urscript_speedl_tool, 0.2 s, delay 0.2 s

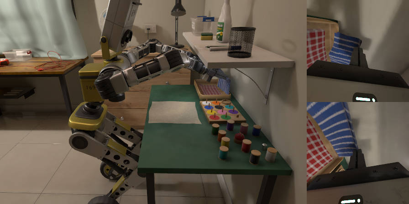R 401 359 1099, 92 38 -5, 38 -93 -2, 2. L 411 358 1289, 93 37 -5, 37 -93 -2, 2. Base. Camera 1212, -1 42 91, 100 3 0

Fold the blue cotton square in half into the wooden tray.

speedl(in_tool([0.000, 0.000, 0.000, 0.00, 0.00, 0.00]), a=5) # right
rq_move(255) # right
speedl(in_tool([0.000, 0.000, 0.000, 0.00, 0.00, 0.00]), a=5) # left
rq_move(255) # left
set_base([0.000, 0.000, 0.00])
